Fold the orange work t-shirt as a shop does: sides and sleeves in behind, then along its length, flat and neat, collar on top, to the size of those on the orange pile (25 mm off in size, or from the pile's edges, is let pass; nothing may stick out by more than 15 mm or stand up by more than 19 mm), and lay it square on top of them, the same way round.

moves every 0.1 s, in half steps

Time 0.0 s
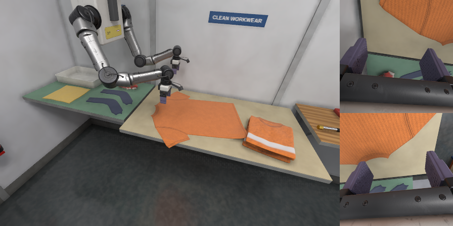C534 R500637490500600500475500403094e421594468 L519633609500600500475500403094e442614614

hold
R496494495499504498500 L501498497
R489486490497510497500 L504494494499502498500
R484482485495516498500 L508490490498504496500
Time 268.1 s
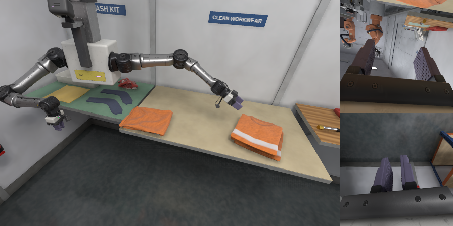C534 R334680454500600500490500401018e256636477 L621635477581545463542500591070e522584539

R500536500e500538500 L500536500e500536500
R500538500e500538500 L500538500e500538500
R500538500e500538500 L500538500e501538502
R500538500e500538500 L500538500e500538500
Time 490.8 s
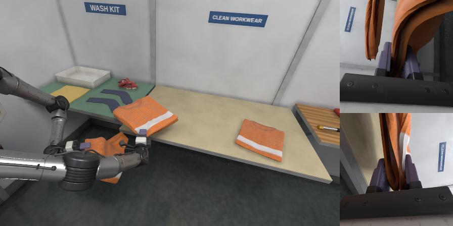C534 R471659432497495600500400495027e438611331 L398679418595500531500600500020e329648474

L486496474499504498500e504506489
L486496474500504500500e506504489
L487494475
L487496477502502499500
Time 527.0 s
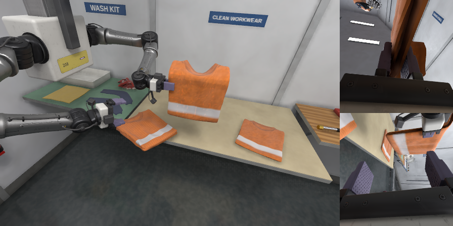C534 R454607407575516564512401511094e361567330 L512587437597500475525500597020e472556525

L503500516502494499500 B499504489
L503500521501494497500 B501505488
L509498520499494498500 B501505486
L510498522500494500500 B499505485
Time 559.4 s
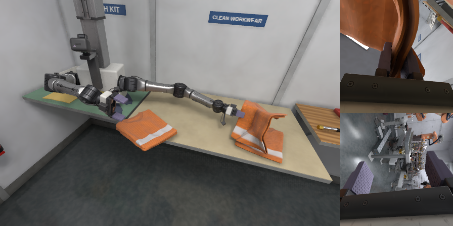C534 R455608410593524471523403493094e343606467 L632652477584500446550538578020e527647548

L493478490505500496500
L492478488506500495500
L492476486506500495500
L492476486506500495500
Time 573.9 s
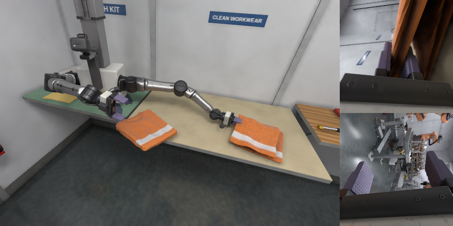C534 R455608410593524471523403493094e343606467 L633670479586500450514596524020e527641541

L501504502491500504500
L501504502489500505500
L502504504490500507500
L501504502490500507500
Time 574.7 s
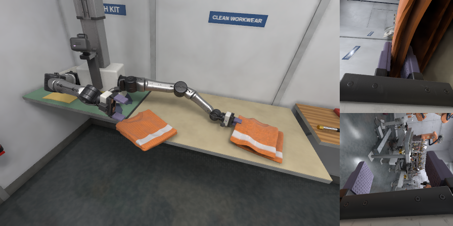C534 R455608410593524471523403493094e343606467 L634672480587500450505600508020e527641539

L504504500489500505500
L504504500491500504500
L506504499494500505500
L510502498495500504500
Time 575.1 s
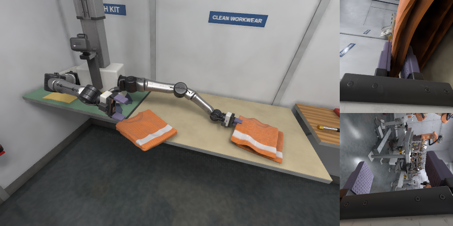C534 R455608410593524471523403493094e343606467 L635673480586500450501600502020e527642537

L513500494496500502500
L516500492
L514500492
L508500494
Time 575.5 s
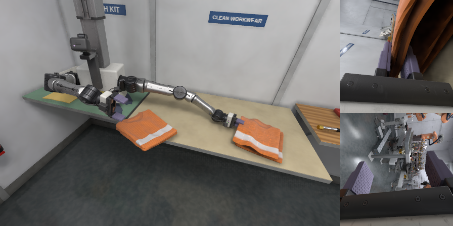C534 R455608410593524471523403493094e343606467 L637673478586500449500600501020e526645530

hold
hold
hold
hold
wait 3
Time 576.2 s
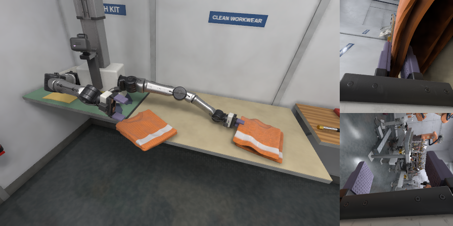C534 R455608410593524471523403493094e343606467 L638673478586500449500600501020e526646528

L503500501498500501533
hold
hold
hold
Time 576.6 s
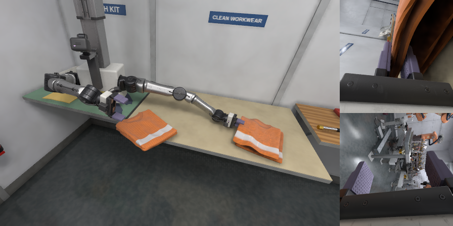C534 R455608410593524471523403493094e343606467 L638673478586500449500600500020e526646528

hold
hold
hold
hold
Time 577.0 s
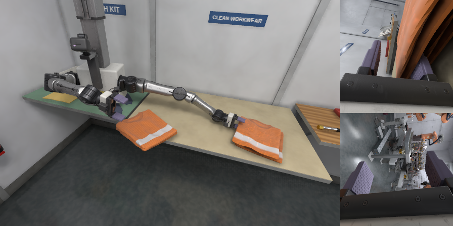C534 R455608410593524471523403493094e343606467 L638673478586500449500600500053e526646528

hold
hold
hold
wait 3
L496500502
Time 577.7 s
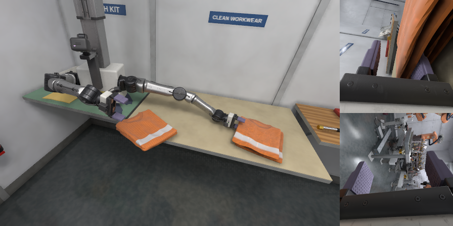C534 R455608410593524471523403493094e343606467 L638673478586500449500600500053e526646528

L493500503
L491500509
L487500510
L483500510
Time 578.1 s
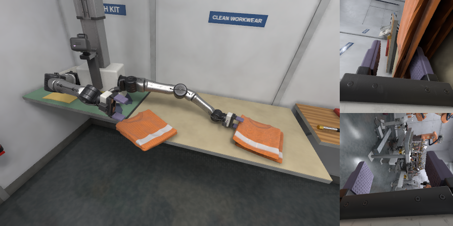C534 R455608410593524471523403493094e343606467 L635673480586500450500600500053e527643534

L481500511500498500500
L481498511
L481498511
L479498512
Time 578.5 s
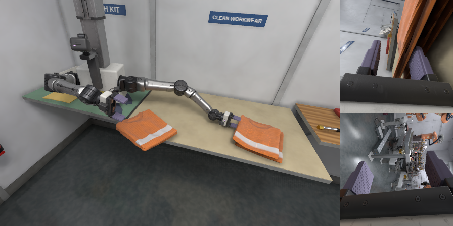C534 R455608410593524471523403493094e343606467 L631673482587500451500600500053e527640543

L479496512
L479496512
L481494511
L483494510
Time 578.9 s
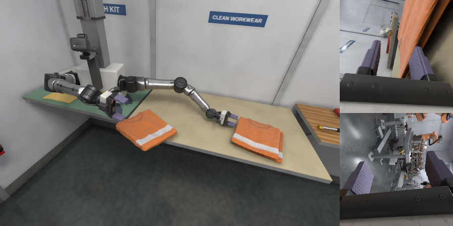C534 R455608410593524471523403493094e343606467 L627672485587500451500600500053e527638551

L484496509
L485496507
L487496506e499490512
L492498506e499488507
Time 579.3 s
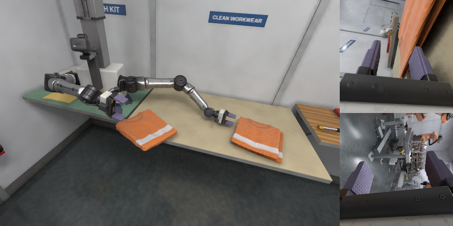C534 R455609410593524471523403493094e343606467 L624671486587500451500600500053e526636556

hold
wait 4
L500500500500500500540
L500500500500500500540
L500500500500500500540
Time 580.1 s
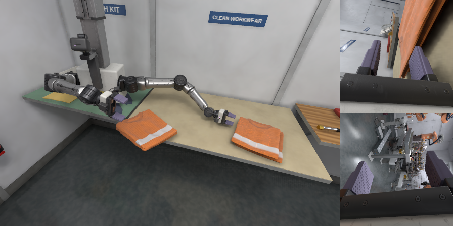C534 R455608410593524471523403493094e343606467 L623671487587500450500600500053e526635556

L500500500500500500540
L500500500500500500540
L500500500500500500532
hold
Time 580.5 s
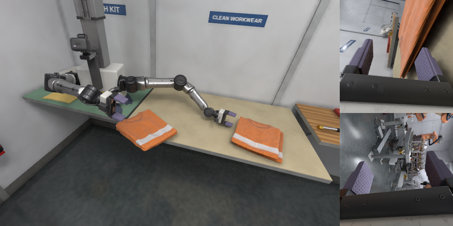C534 R455608410593524471523403493094e343606467 L623671487587500450500600500080e526635556

hold
hold
hold
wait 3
L504500498
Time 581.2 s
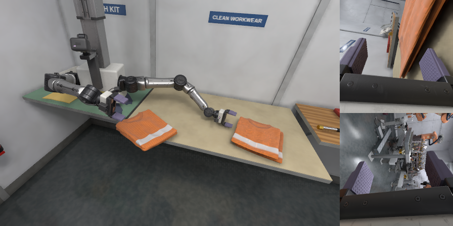C534 R455608410593524471523403493094e343606467 L623671487587500450500600500094e526635556

L506500495
L508500494
L511500495
L513500494
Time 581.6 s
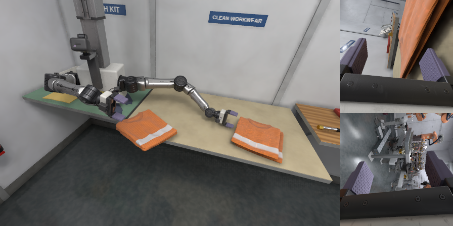C534 R455608410593524471523403493094e343606467 L626671485587500450500600500094e527636554

L512500492
L511500491
L514500492
L516500491
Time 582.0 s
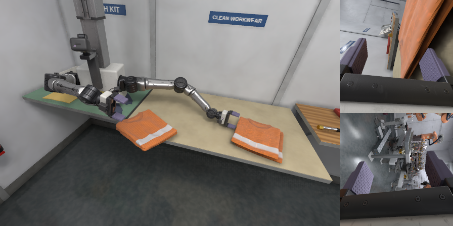C534 R455608410593524471523403493094e343606467 L628671483587500450500600500094e527638550

L514498492500502500500
L514500492
L516500491
L516500491
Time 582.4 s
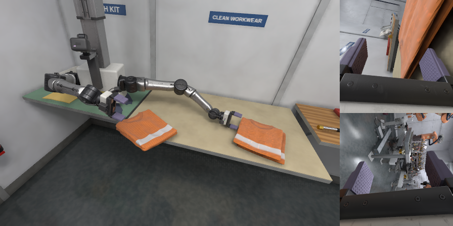C534 R455608410593524471523403493094e343606467 L632671481586500449500600500094e527639544

L514500492
L512498492
L510498493
L509500496
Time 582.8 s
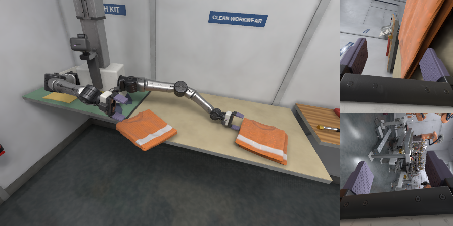C534 R455608410593524471523403493094e343606467 L634671480586500450500600500094e527641540

L506500495
hold
hold
L502500499
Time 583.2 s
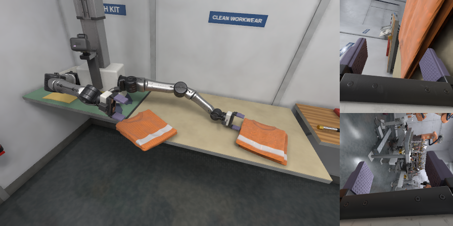C534 R455608410593524471523403493094e343606467 L635671480586500450500600500094e527641538

hold
hold
L496498500
L492498502501498502500
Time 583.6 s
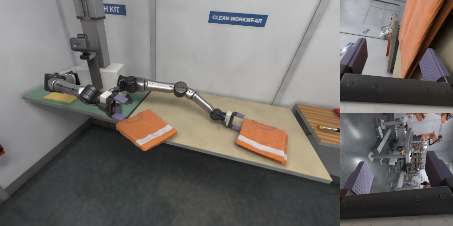C534 R455608410593524471523403493094e343606467 L634671479586500450500600500094e527641538

L490498502501496502500
L491500500501496502500
L491502495502496504500
L494502492502496504500
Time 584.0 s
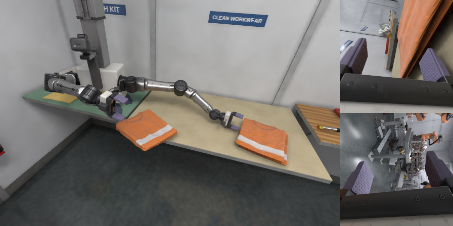C534 R455608410593524471523403493094e343606467 L632671479588503453497600501094e527640541

L496504491502496504500
L496506491503496505500
L496504491503496505500
L496504491503496505500
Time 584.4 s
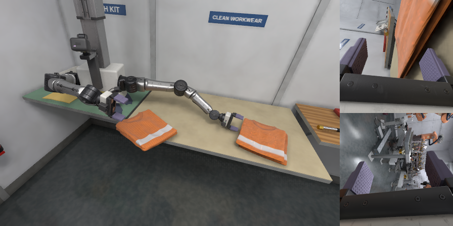C534 R455608410593524471523403493094e343606467 L631672477589507456494600503094e527640541

L497506488503496505500
L497506488502496504500
L496506491502494504500
L496506491503494505500
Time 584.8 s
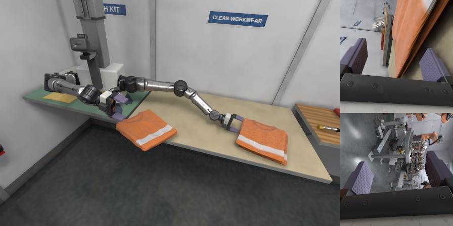C534 R455608410593524471523403493094e343606467 L631673475591511459490599504094e527640539

L495504489503496505500
L497504488503496505500
L502504490
L509502491
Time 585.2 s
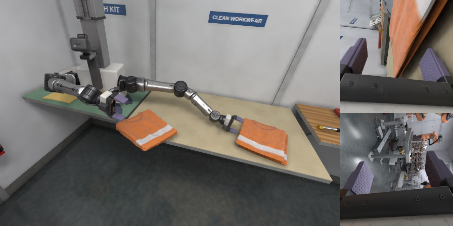C534 R455608410593524471523403493094e343606467 L631674473591514461487599505094e527640537

L512500492500498500500
L514500492
L515500493
L510500493
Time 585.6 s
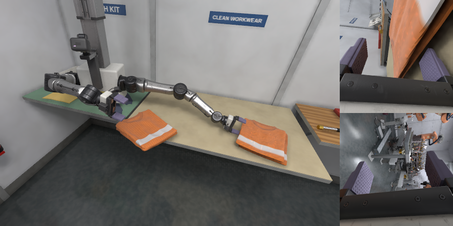C534 R455608410593524471523403493094e343606467 L634674471591514462487599505094e526642531

L508498494
L508500494
L505500497
hold
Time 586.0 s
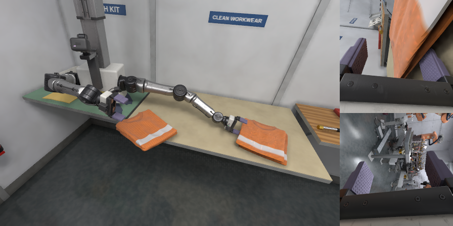C534 R455608410593524471523403493094e343606467 L635674470591514462487599505094e526643528

hold
L500500500500500500495
hold
hold
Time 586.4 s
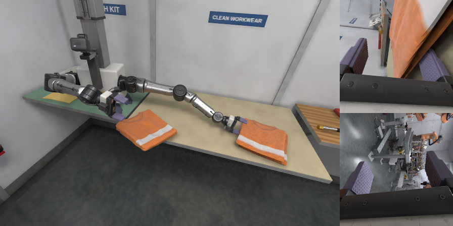C534 R455608410593524471523403493094e343606467 L635674470591514462487599505089e526643528

hold
L500500500500500500495
hold
L500500500500500500495
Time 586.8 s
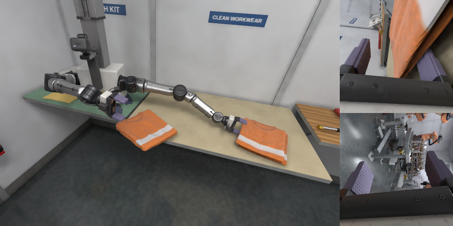C534 R455608410593524471523403493094e343606467 L635674470591514462487599505080e526644528

hold
L501500502500500500495
hold
L500500500500500500495
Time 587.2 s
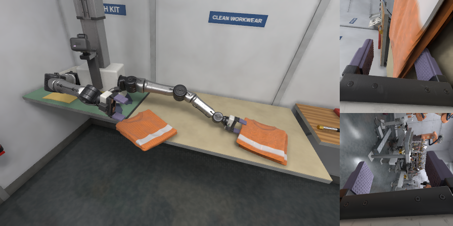C534 R455608410593524471523403493094e343606467 L635674470591514462487599505070e526643528

hold
L500498500500500500495
hold
L502500499500500500495
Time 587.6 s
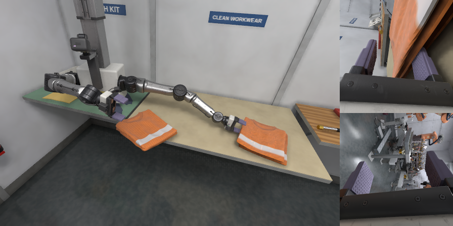C534 R455608410593524471523403493094e343606467 L635674470591514462487599505060e526643528

hold
L500500500500500500495
hold
L500500500500500500495
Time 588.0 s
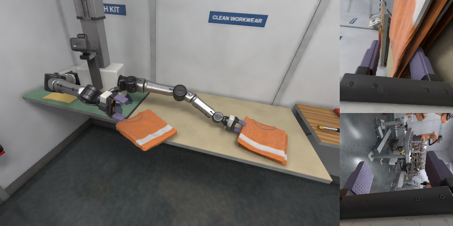C534 R455608410593524471523403493094e343606467 L635674470591514462487599505050e526643528

hold
L500500500500500500495
hold
L500500500500500500495
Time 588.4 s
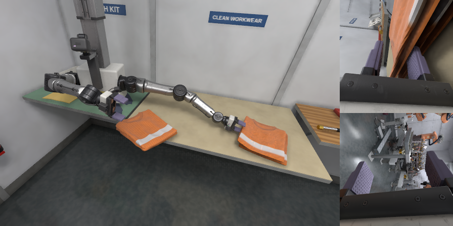C534 R455608410593524471523403493094e343606467 L635674470591514462487599505040e526644528

hold
L500500500500500500495
hold
L500500500500500500495
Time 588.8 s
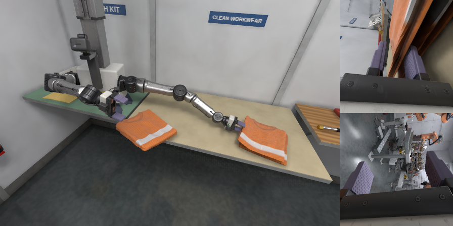C534 R455608410593524471523403493094e343606467 L635674470591514462487599505030e526644528

hold
L500498500500500500495
hold
L500500500500500500495
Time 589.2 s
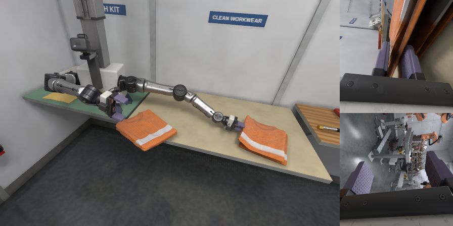C534 R455608410593524471523403493094e343606467 L635674470591514462487599505022e526643528

hold
L500500500500500500495
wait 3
L502500499
L504502498
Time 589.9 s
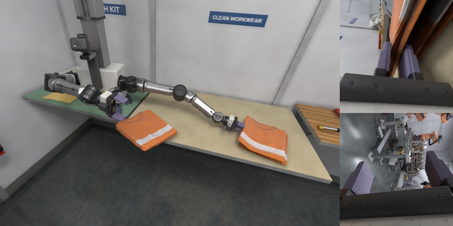C534 R455608410593524471523403493094e343606467 L635674470591514462487599505021e526644528

L505502497
L505500496
L505498496
L505500496
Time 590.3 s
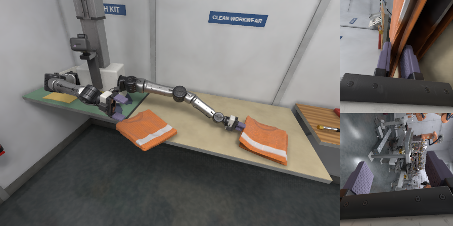C534 R455608410593524471523403493094e343606467 L636674470592514462487599505021e525645525

L507500497
L507500497
L505500496
L505500496
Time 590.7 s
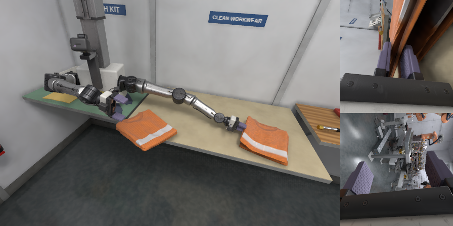C534 R455608410593524471523403493094e343606467 L637674469592514462487599505021e524647521

hold
L504500498
hold
hold
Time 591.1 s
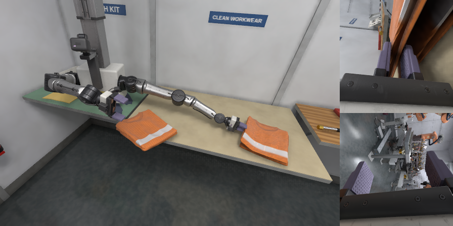C534 R455608410593524471523403493094e343606467 L638674468591514462487599505021e523649518

hold
L500500500500500500527
hold
hold
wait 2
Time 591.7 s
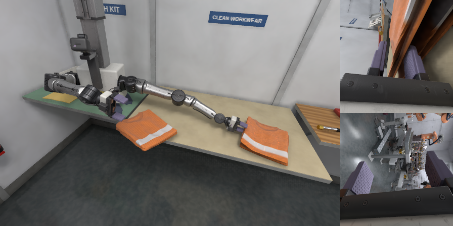C534 R455608410593524471523403493094e343606467 L638674468591514462487599505038e523649518

hold
hold
hold
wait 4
L498498501
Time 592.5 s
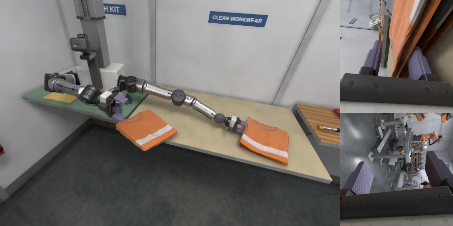C534 R455608410593524471523403493094e343606467 L638674468591514462487599505048e523649518

L493498503
L488500508
L485502511
L481502511
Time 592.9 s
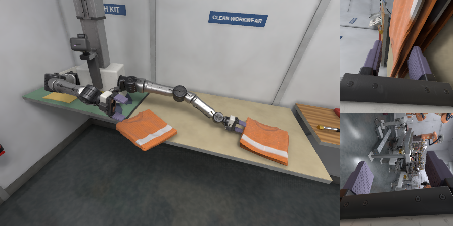C534 R455608410593524471523403493094e343606467 L635674470592514462487599505048e525644526

L478500510
L479498512
L479494512499502498500
L479488512
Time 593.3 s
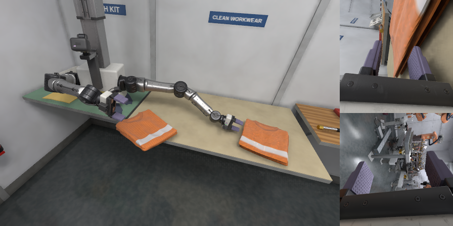C534 R455608410593524471523403493094e343606467 L630673473591513462488599505048e527640536

L479486512499502498500e502490543
Re500502500 L479486512499504498500e500496544
L481486511499504498500
L481486511
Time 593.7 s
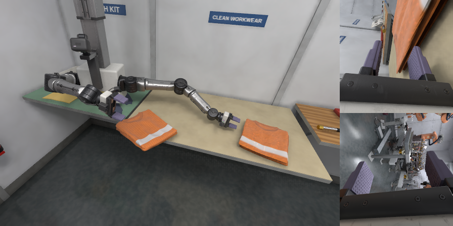C534 R455608410593524471523403493094e344606467 L626670475591512460489599505048e527638545

L483488510499502498500
L483486510499502498500
L484488509499504498500
L486490508
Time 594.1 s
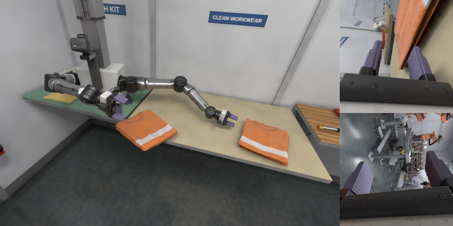C534 R455608410593524471523403493094e343606467 L622668477590511458490599504048e527637552

L488490508
L493494503
L498498501
hold
hold
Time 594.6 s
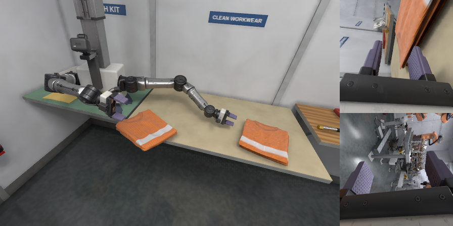C534 R455608410593524471523403493094e343606467 L621666478590511458490599504048e527636555

hold
R500498500 L500498500
R500492500e500492500 L500492500e501494502
R500482500e500480500 L500482500e501482502
R500472500e500470500 L500472500e500472500
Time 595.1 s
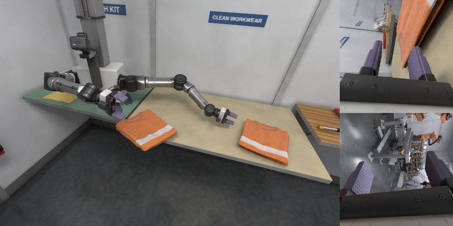C534 R455606410593524471523403493094e344604467 L621664478590511458490599504048e527634555

R500464500e502466499 L500464500e500464500
R500456500e503462501 L500456500e499462503
R500454500e503460503 L500454500e499462503
R500460500e503464501 L500458500e501464502
